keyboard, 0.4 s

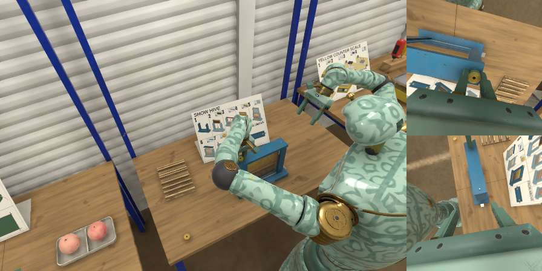R 387 773 865, -47 85 -23, -43 0 90, 74. L 86 897 749, 0 100 1, -91 0 -42, 25. Base. Camera 1139, -7 70 71, 100 9 0

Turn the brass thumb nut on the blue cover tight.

L> e4 x25
